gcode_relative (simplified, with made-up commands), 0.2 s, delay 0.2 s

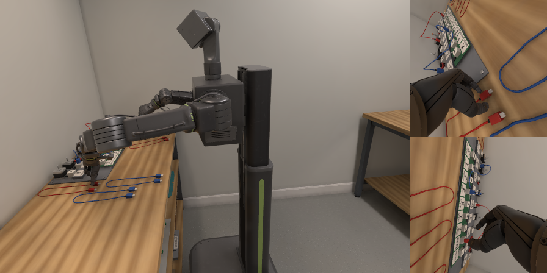R 423 -463 139, 40 -60 -70, 84 55 1, 13, tips 13 21 105, 13 58 105, 5 36 63, -8 34 56, -18 33 50. L 576 14 19, 22 27 -94, -19 96 23, 13, tips 13 -21 104, 13 -58 105, 6 -37 62, -8 -34 55, -18 -33 50. Base. Camera 156 930 526, -6 -93 -36, -99 9 -6

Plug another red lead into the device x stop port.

T1 G91 G1 X0.0 Y0.0 Z0.0 A0.0 B0.0 C0.0 S13.8
T2 G91 G1 X0.3 Y0.5 Z0.2 A-2.3 B-1.2 C-1.0 S12.5
T2 M100 (thumb) -0.1 -0.5 1.0
T2 M100 (index) 0.1 1.3 1.0
